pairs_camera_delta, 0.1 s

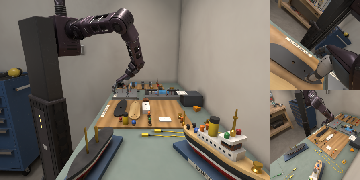R -83 14 955, 0 97 23, -100 -2 8, 68, tips 13 -1 104, 20 79 106, 5 80 106, -8 34 56, -18 33 50. Base. Camera 357, -1 -97 -26

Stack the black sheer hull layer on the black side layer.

position x=+1 y=+21 z=+7 rotation rx=-0.1 ry=+0.0 rz=+0.0 grip=-1 thumb thumb_x=+0 thumb_y=+0 thumb_z=+0 index index_x=+0 index_y=+0 index_z=+0 middle middle_x=+0 middle_y=+0 middle_z=+0 ring ring_x=+0 ring_y=-1 ring_z=-1 little little_x=+0 little_y=+0 little_z=-1 | base forward=+0 left=+0 turn_left=+0.0
